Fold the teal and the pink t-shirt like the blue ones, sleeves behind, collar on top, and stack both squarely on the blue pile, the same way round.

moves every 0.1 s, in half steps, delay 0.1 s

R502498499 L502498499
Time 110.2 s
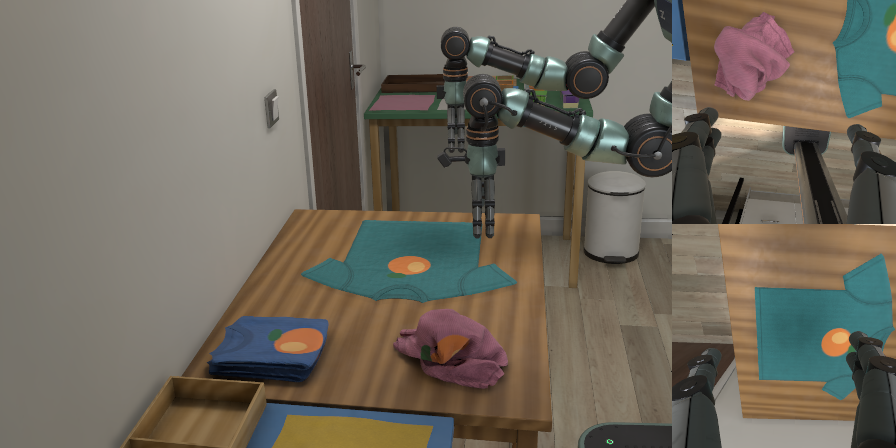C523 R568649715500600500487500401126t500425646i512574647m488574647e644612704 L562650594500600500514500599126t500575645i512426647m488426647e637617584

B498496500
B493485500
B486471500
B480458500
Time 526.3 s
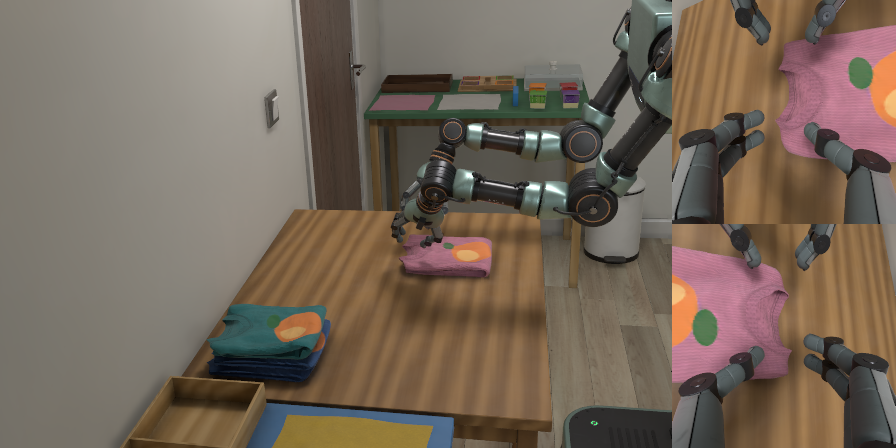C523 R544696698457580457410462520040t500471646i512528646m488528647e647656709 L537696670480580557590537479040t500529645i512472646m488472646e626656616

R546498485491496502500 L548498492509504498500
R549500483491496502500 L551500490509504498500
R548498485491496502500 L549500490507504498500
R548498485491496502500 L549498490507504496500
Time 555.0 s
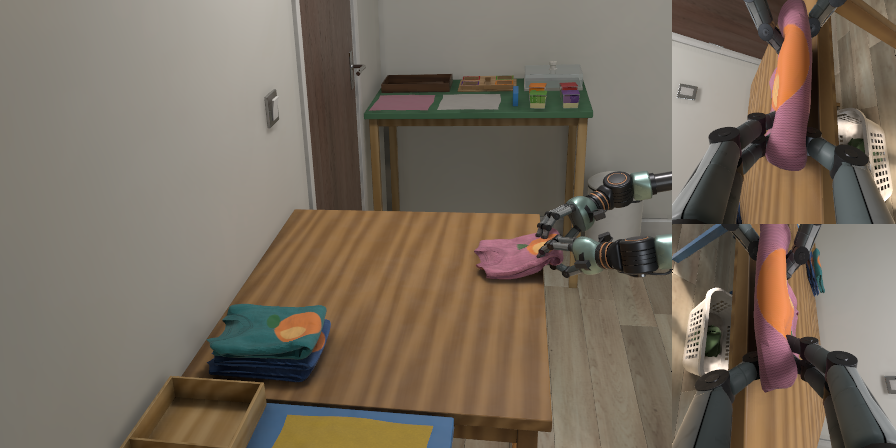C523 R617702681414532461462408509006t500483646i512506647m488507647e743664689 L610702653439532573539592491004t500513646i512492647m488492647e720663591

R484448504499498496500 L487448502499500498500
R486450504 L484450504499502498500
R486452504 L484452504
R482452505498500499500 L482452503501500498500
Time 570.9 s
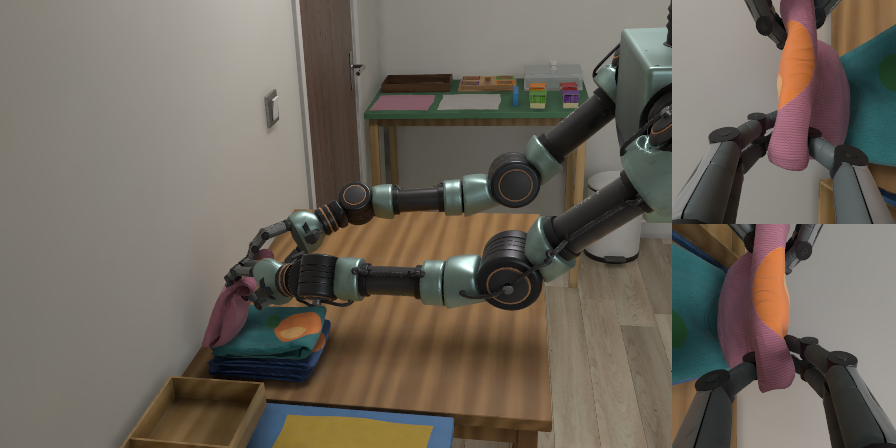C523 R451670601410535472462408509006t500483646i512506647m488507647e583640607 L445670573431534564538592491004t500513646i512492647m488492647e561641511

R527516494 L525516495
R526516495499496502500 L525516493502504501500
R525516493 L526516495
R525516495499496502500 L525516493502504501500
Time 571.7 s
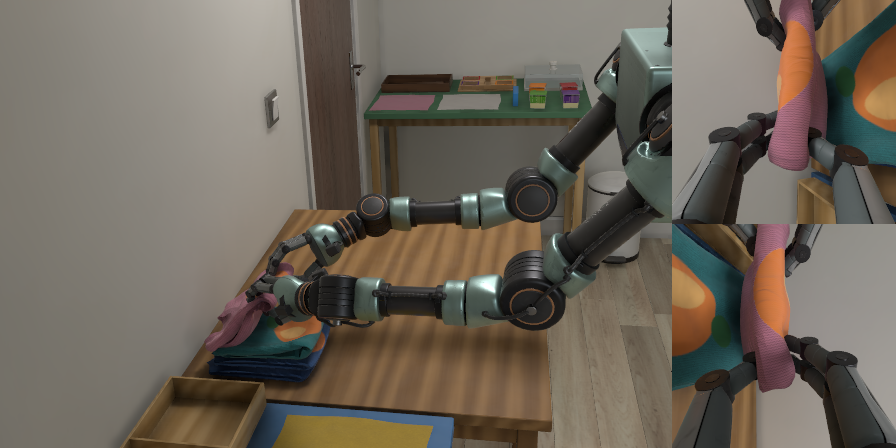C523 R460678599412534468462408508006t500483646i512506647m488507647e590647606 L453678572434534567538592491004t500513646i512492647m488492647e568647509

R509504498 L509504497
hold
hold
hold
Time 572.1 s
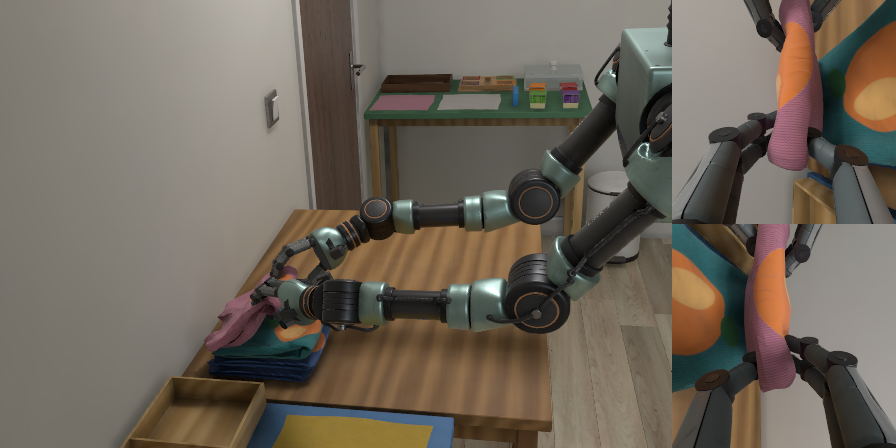C523 R461679599412534467462408509006t500483646i512506647m488507647e591647606 L455679571434533567538592491004t500513646i512492647m488492647e569648509

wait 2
R502496501 L500498500
R500498500
hold
R502498501
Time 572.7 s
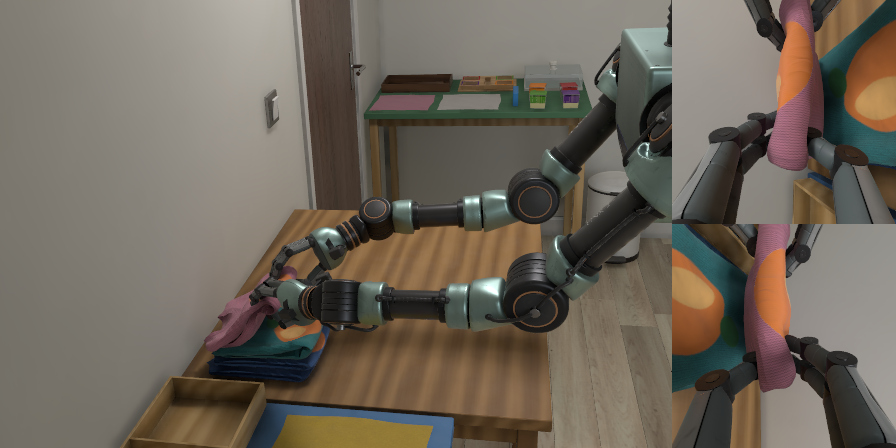C523 R461679599412534467462408509006t500483646i512506647m488507647e591647607 L454679571434533567538592491004t500513646i512492647m488492647e568647509

hold
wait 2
R506500500 L505500497501502498500
R511502499 L509504497
R516506496499498498500 L514506496501502498500
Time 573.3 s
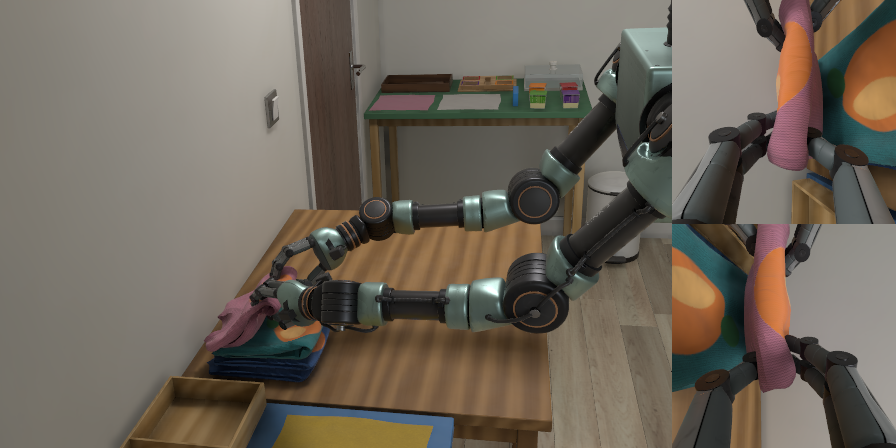C523 R461680599412534467462408509006t500483646i512506647m488507647e591648607 L455680571435534568539592491004t500513646i512492647m488492647e569648508

R518508495 L518508497
R520510496499498498500 L520510496501502498500
R520514496497498497500 L522514496499502496500
R522514496497498497500 L521514494499502496500
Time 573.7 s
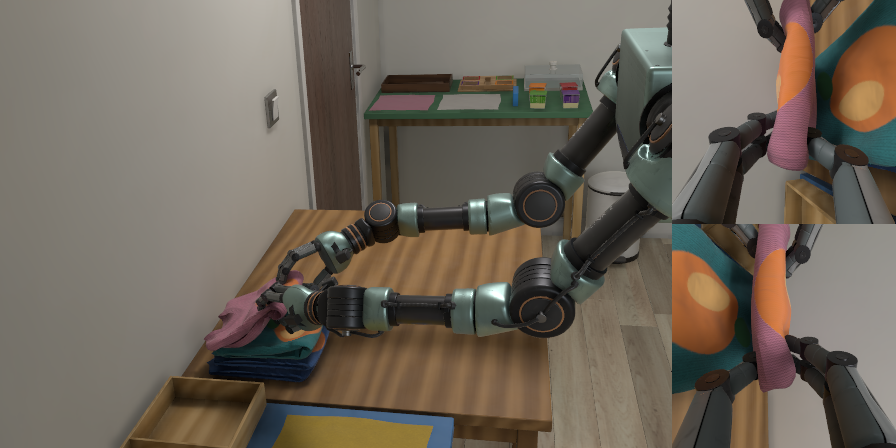C523 R465682598413535465460409509006t500483646i512506647m488507647e594650606 L458683571437535569540591491004t500513646i512492647m488492647e571650508

R522514496499498496500 L520512496501502496500
R522514496499496496500 L523516494499502496500
R520514496497498495500 L523514494499502496500
R520514496497498495500 L521514494499502496500
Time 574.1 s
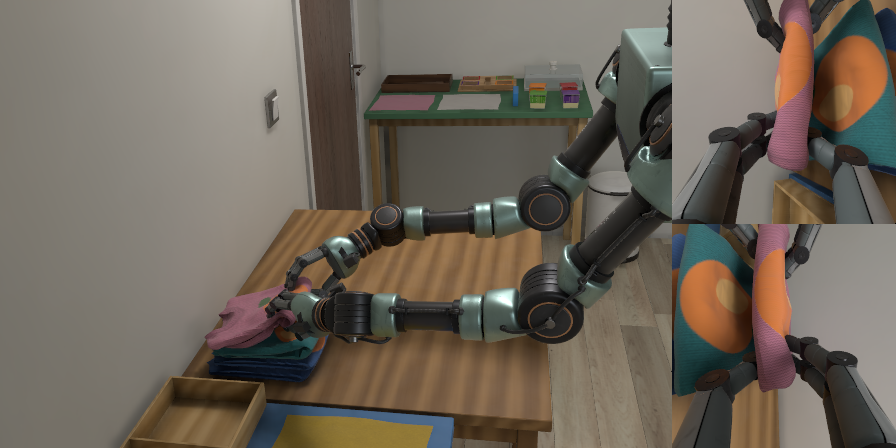C523 R469686597415537463457410510006t500483646i512506647m488507647e597652606 L462686570439537570543590490004t500513646i512492647m488492647e574652507

R521516494497498495500 L521516494500502494500
R520514496 L518512495
R518512497499498498500 L516510496499502496500
R513508498499498498500 L514510496
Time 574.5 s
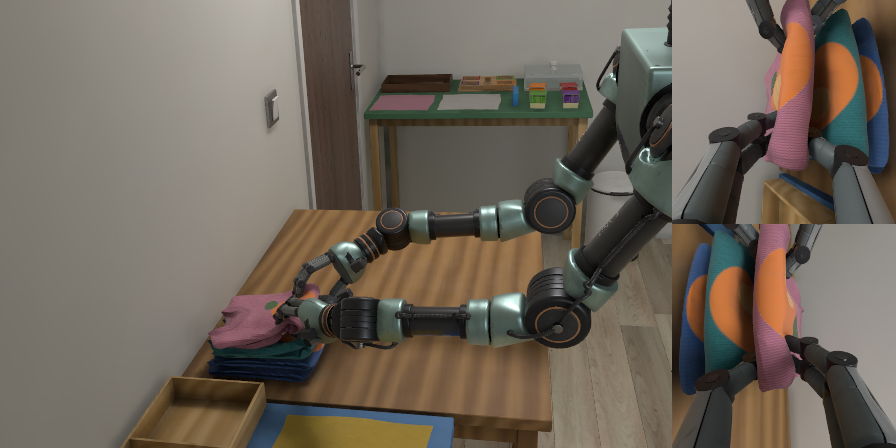C523 R472690597416539462454412510006t500483646i512506647m488507647e599653606 L466689569441539570546588490004t500513646i512492647m488492647e576653506

R511506497499500498500 L511506497
R507504498499500498500 L507504498501500498500
hold
R502496501
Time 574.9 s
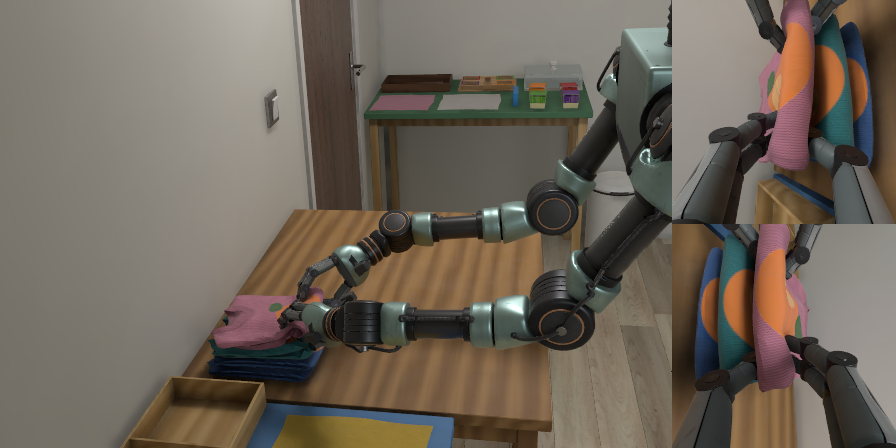C523 R473691596417540461453412511006t500483646i512506647m488507647e600654606 L467691569442540571547587490004t500513646i512492647m488492647e577654506

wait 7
R502496499
hold
R502496499t500523489i500484492m500482491 L502496499t500478488i500518491m500518491
R502494501501500498500t500512495i500497497m500495496 L502494499t500490495i500505496m500505496
R502492501t500498499i500511500m500510499 L502492501499500498500t500505499i500491499m500491499
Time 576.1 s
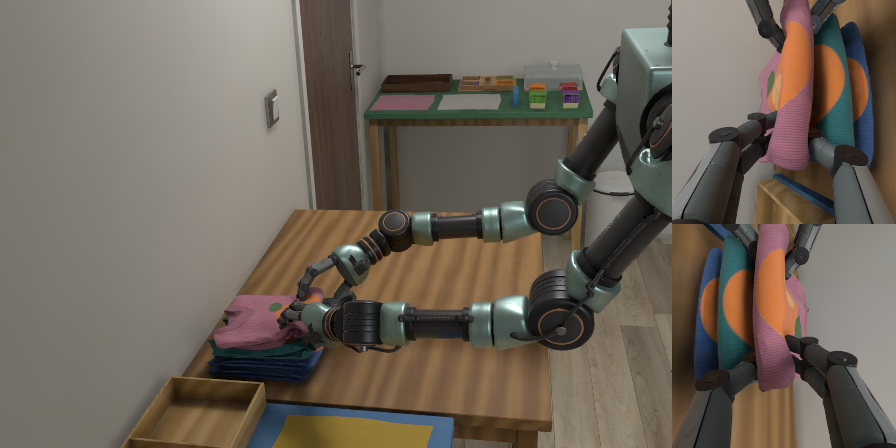C523 R473691596417540461453413511006t500483646i512506647m488507647e600654606 L467691569442540571547587490004t500513646i512492647m488492647e577654505

R500490500499500498500t500493500i500516500m500516500 L502492501499500496500t500510499i500486499m500485499
R500490500499500496500t500492500i500515500m500516500 L500490500499500496500t500512500i500486500m500485500
R500490500499500496500t500493500 L501490498t500509500
R500492500t500497500i500504500m500504500 L500490500499500498500t500503500i500496500m500496500
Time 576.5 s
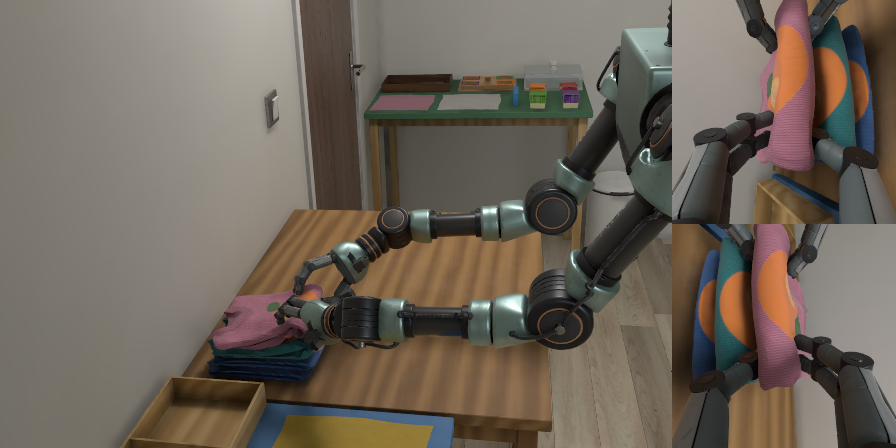C523 R473689596418542461451414511025t500478646i512520647m488520647e599653606 L467690569443542570549586489023t500521645i512481646m488481646e577653506

R500492500499500498500t500500499i500500499m500500499 L500492500m500500501
R500492500t500501500i500499500m500499500 L500492500499500498500t500499500i500501500m500501500
R499492502499500498500m500499500 L498492499499500496500m500501500
R499492502499500496500 L498492499
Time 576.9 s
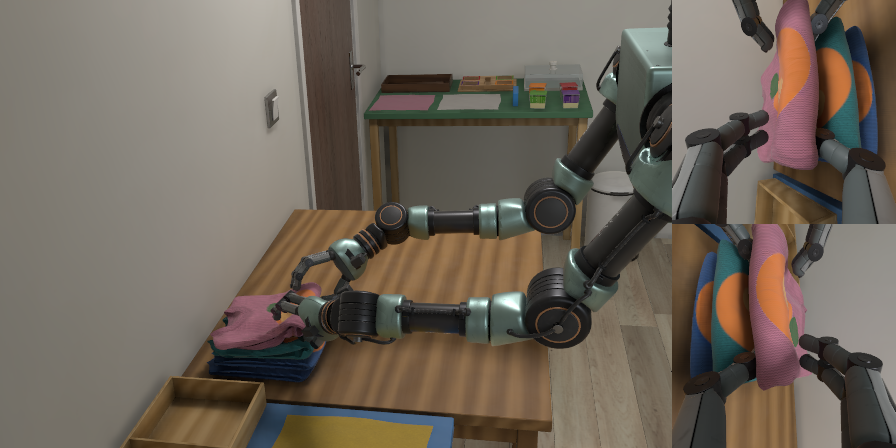C523 R473688596419543461449415511030t500476645i512523646m488523647e598653606 L466688569443544570551585488031t500525645i512477647m488477647e576653506

R499490502 L498492499499500498500
R500492500501500498500 L500492500
L500492500501500498500
hold
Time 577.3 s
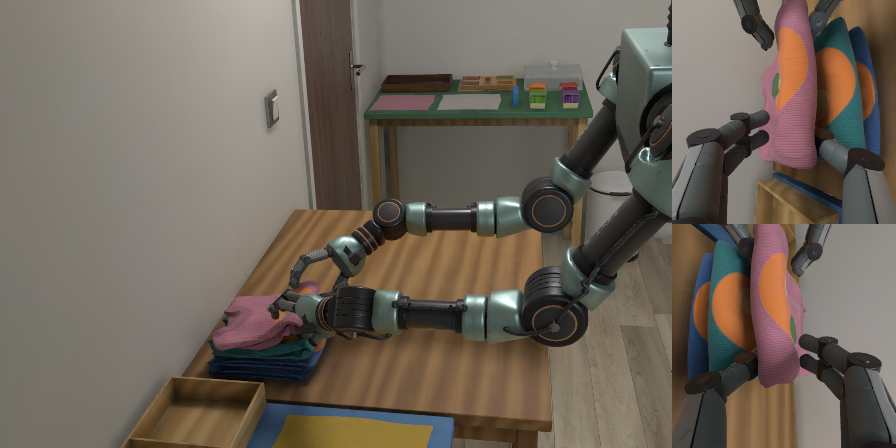C523 R472687597420545461447416512030t500476646i512523647m488523647e598652606 L466687569444545570553584488030t500524645i512477647m488477647e575652506

L502498499
hold
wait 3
R506498500 L507498498
R511496499 L511498497
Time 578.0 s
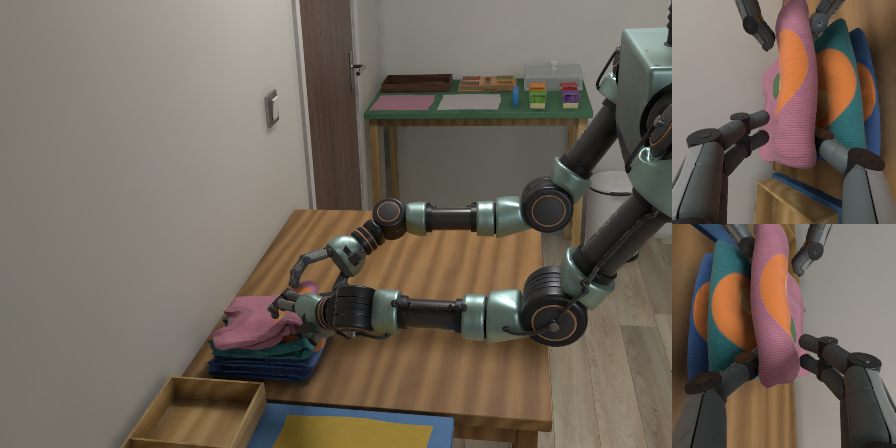C523 R472687597420545461447416512030t500476646i512523647m488523647e598652606 L466687569445545570553584488030t500524645i512477647m488477647e575652506

R517496499498500499500 L516498494500502500500
R520496498498498499500 L519496493
R524500497499498498500 L522498490501502498500
R524498497 L523496492
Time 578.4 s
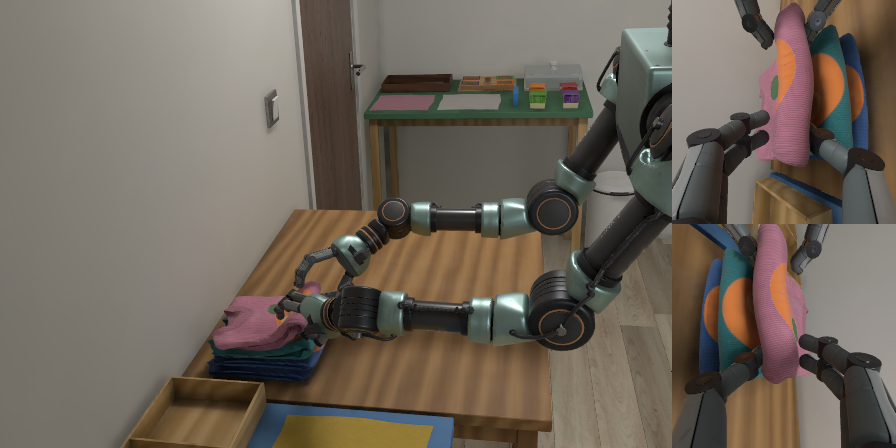C523 R475687597420545460446416512030t500476646i512523647m488523647e600654606 L469687568445545570553584488030t500524645i512477647m488477647e577654505

R526496495 L524498490
R526498495498498499500 L526498491501502498500
R526498495 L526498491
R526498497 L525496493
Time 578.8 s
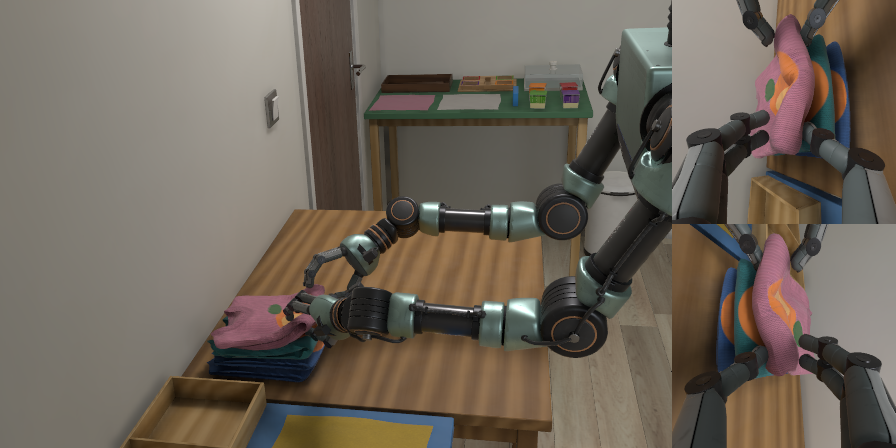C523 R481687596421546459446417512030t500476646i512523647m488523647e606657605 L474687566447546571554583487030t500524645i512477647m488477647e582657504

R526498495 L525498493
R526498495 L523498492
R525498495 L524498490
R525496495 L525496493
